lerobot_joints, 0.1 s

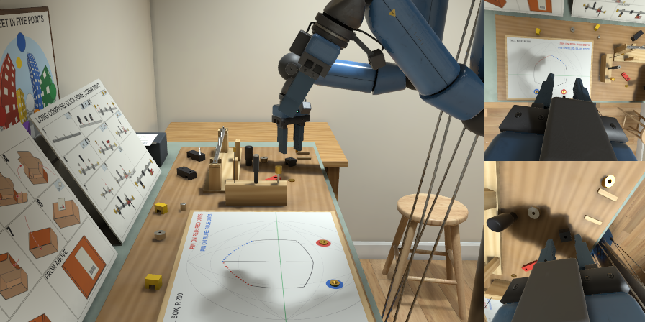R joints 8 -6 103 0 -97 50, 396 -261 66, 0 0 -100, -85 -52 0, 40. L joints 10 -4 142 9 -110 -13, 433 244 297, 47 -6 -88, -14 -99 0, 40. Torso joints 845. Base. Camera 487 1067 475, 3 -95 -32, -100 -3 -1
{"right_j1.pos": 8.2, "right_j2.pos": -6.0, "right_j3.pos": 103.4, "right_j4.pos": -0.1, "right_j5.pos": -97.4, "right_j6.pos": 50.3, "right_grip.pos": 43, "left_j1.pos": 9.8, "left_j2.pos": -4.3, "left_j3.pos": 141.8, "left_j4.pos": 8.8, "left_j5.pos": -109.9, "left_j6.pos": -12.5, "left_grip.pos": 42, "t1.pos": 845.0, "forward.pos": 0.0, "left.pos": 0.0, "turn_left.pos": 0.0}

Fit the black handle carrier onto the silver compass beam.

{"right_j1.pos": 8.2, "right_j2.pos": -6.1, "right_j3.pos": 102.7, "right_j4.pos": -0.1, "right_j5.pos": -96.6, "right_j6.pos": 50.0, "right_grip.pos": 43, "left_j1.pos": 9.8, "left_j2.pos": -4.3, "left_j3.pos": 141.8, "left_j4.pos": 8.8, "left_j5.pos": -109.9, "left_j6.pos": -12.5, "left_grip.pos": 42, "t1.pos": 845.0, "forward.pos": 0.0, "left.pos": 0.0, "turn_left.pos": 0.0}
